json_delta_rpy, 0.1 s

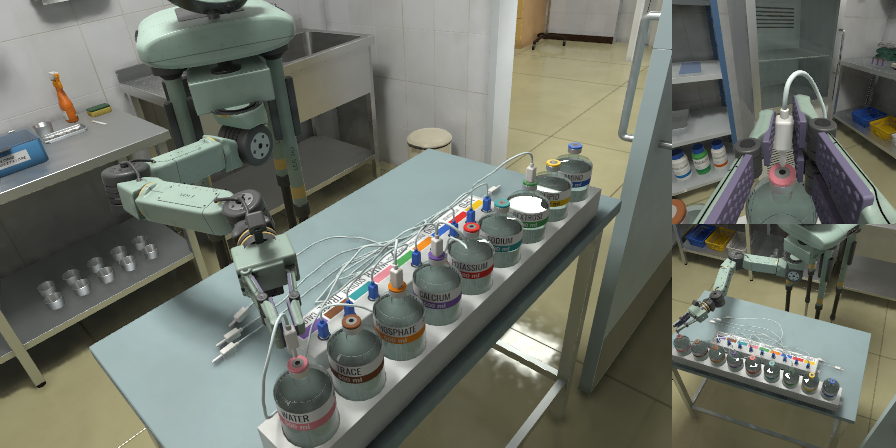R 1004 -63 247, 100 1 -8, 1 -100 0, 14. Base. Camera 1464 -99 666, -82 21 -53, 31 94 -12

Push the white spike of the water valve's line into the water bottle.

{"arm": {"position": {"x": -0.1, "y": 0.5, "z": -2.2}, "grip": 0.00}}
